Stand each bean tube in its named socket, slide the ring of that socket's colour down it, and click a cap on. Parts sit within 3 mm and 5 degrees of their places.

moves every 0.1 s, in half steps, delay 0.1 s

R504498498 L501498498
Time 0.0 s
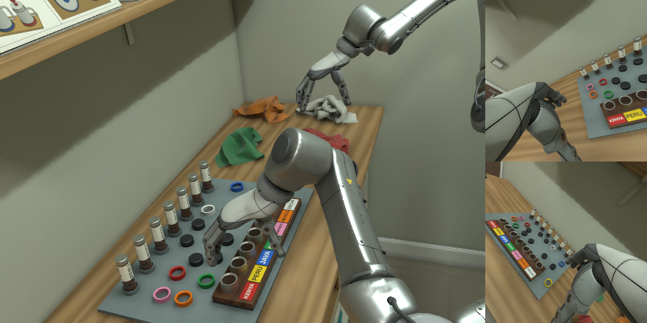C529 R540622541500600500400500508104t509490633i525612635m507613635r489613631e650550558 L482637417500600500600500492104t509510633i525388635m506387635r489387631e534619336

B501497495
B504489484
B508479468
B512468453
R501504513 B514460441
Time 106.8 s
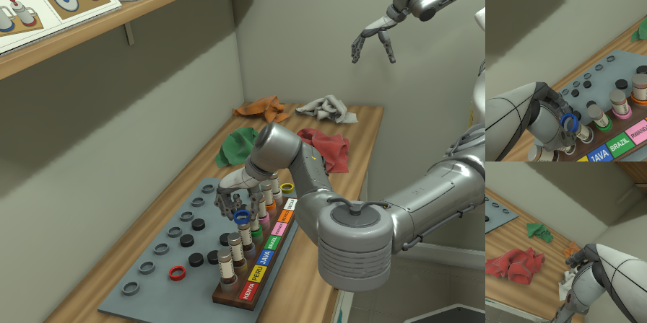C529 R594622623500600500414500550104t509490633i525612635m507613635r489613631e701550591 L478656474500600500593500463034t514474634i525425635m507424635r489453560e523605376

Lt500488497
Lt500488498m500507498
L502498501t500487497
Lt500487497
Lt500487497i499505499
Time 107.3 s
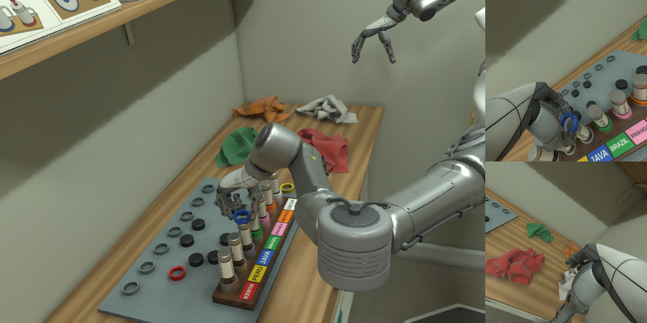C529 R594622623500600500414500550104t509490633i525612635m507613635r489613631e701550591 L478656474500600500593500463034t515474634i526425635m507424635r489453560e523605377

Lt500487497
Lt500487497
L501502498t500487497
L501508498t500488497
L501514498t500488498
L502518497t500487498
L502528497t500487497
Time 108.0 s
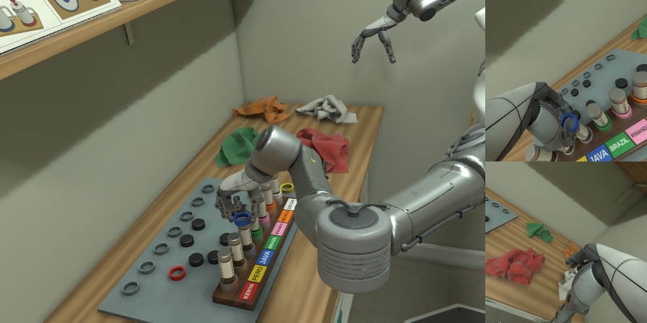C529 R594622623500600500414500550104t509490633i525612635m507613635r489613631e701550591 L477659474500600500593500463034t514474634i526425635m507424635r489453560e523606377

L503542500t500487497
L502556501t500488497
L502566501t500489498
L501562498t500489498
L501546498t500489498i499504499
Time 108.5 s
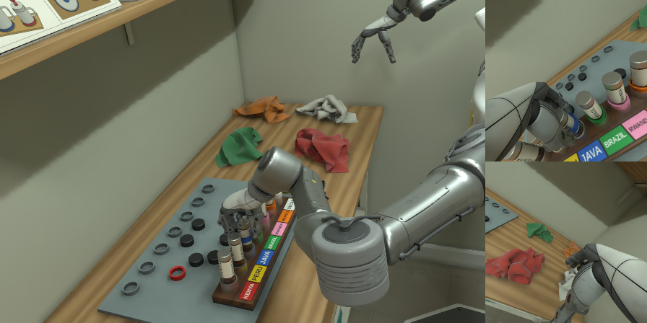C529 R594622623500600500414500550104t509490633i525612635m507613635r489613631e701550591 L477673474500600500593500463034t514474634i526425635m507424635r489453560e522612377

L503528500t500488497
L503510500t500489497
Lt500488497
Lt500488497i500505499
Lt500486497i499506499m499508498
L501500498t500493499i500503500m500504499
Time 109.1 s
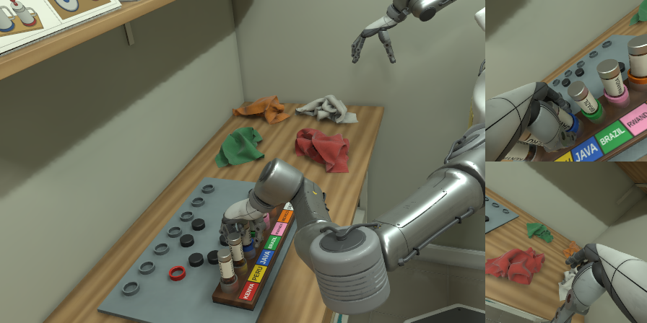C529 R594622623500600500414500550104t509490633i525612635m507613635r489613631e701550591 L478678474500600500593500463034t515474634i526425635m507424635r489453560e521616377

L501502498t500501500i499500500m501500500
L503502500i500499500m500499500
L503502500m500499500
Lt500501500i500499500m500499500
Li500498500m500499500
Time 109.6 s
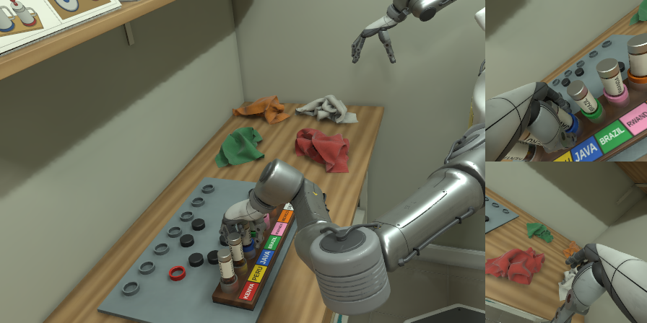C529 R594622623500600500414500550104t509490633i525612635m507613635r489613631e701550591 L478678474500600500593500463037t514476634i526424636m507422635r489453560e522617377

L500486500t499505500i500495500m500495500
L498462499t499508500i500491500m500492500r500502505e501472496
L503434507r500503507
L511412525r500503507
L523414554r500501506
